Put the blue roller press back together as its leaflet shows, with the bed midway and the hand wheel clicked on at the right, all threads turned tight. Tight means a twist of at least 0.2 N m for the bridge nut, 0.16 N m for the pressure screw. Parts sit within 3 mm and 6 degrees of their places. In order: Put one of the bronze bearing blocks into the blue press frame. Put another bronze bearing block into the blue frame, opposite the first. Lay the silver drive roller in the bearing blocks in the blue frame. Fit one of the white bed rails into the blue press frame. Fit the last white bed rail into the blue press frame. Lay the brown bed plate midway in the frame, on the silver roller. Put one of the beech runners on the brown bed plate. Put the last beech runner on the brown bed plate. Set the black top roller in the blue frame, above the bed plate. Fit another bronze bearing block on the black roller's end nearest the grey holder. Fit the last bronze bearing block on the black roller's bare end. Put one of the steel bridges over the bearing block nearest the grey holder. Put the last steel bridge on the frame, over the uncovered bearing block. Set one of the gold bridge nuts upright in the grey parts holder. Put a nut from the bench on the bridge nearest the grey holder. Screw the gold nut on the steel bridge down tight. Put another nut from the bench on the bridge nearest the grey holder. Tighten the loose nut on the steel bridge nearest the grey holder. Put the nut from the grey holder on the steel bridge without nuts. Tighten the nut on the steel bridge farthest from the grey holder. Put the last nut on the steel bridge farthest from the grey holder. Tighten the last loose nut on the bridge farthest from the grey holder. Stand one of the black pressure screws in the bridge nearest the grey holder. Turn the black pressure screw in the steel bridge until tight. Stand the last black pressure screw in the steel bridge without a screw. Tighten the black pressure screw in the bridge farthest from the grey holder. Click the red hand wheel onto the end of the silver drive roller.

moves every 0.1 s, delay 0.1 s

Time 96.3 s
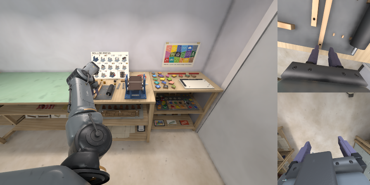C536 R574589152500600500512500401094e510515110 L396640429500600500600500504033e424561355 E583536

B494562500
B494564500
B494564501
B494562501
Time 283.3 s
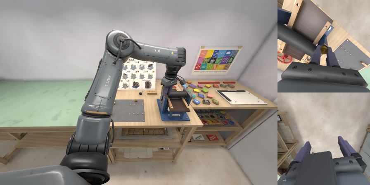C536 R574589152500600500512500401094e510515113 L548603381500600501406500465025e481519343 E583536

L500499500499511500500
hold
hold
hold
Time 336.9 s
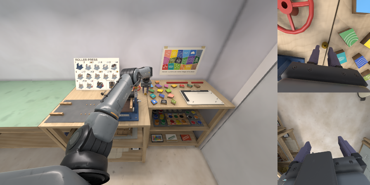C536 R574588152500600500512500401094e510515113 L516644442500600500600500501030e489559363 E583536

L500489500
L500488500
L500490500
hold
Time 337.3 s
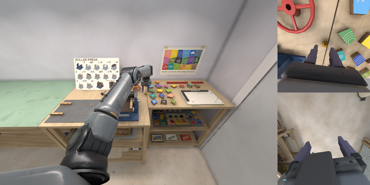C536 R574588152500600500512500401094e510515113 L516640442500600500600500501042e489558362 E583536

hold
L500500500
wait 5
L501501500
hold
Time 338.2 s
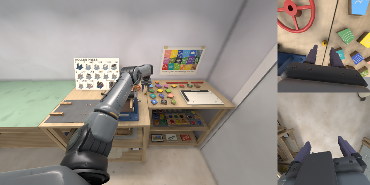C536 R574588152500600500512500401094e510515113 L516639442500600500600500501042e489557362 E583536

hold
hold
B504500500
B516498500
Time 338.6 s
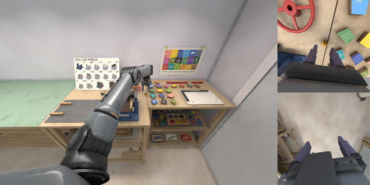C536 R574588152500600500512500401094e510515113 L517639442500600500600500501042e489557362 E583536

B531496500
L504499499 B544495500
B550495500
B550495500
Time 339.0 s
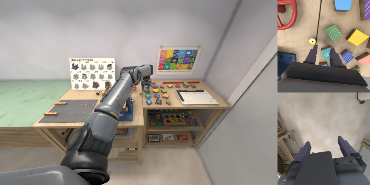C536 R574588152500600500512500401094e507515113 L517639442500600500600500501042e486557362 E583536

B544495500
B531496500
B515498500
hold
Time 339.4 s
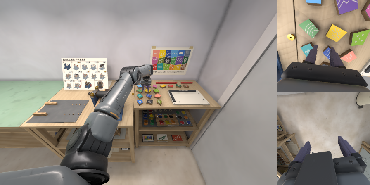C536 R574588152500600500512500401094e509515113 L517639442500600500600500501042e488557362 E583536

hold
hold
hold
hold
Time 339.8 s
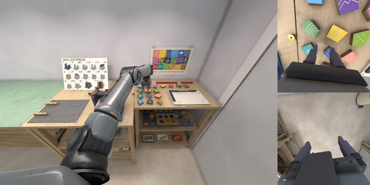C536 R574588152500600500512500401094e510515113 L517639442500600500600500501042e489557362 E583536

hold
L494498500500496500500
L488497500500492500500
L486497501500488500500
L488497501500485500500
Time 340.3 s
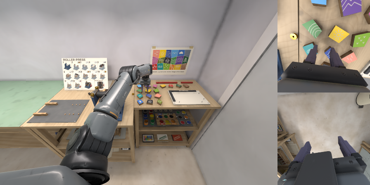C536 R574588152500600500512500401094e510515113 L514638442500600500600500507042e488556362 E583536

L488497500500484500500
L488497500500483500500
L488498500500482500500
L488498501500482500500
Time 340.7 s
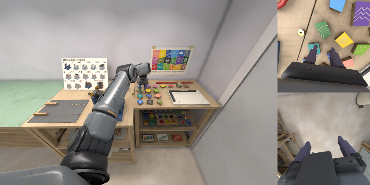C536 R574588152500600500512500401094e510515113 L509637442500600500595500531042e484555363 E583536

L488498501500482500500
L488498500500482501500
L488498500500482500500
L488498501500483500500
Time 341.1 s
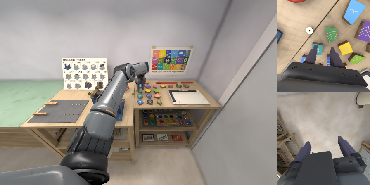C536 R574588152500600500512500401094e510515113 L503636442500600500583500557042e481555364 E583536

L488499501499483500500
L488499500499482500500
L488500500500482501500
L488500500500482501500
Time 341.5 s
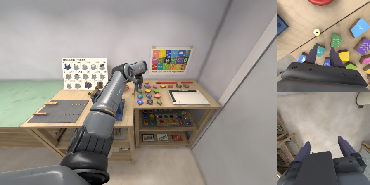C536 R574588152500600500512500401094e510515113 L498635443500600500564500577042e479556365 E583536

L488500500500482500500
L488500501500483500500
L488501501500483500500
L489502500500482500500
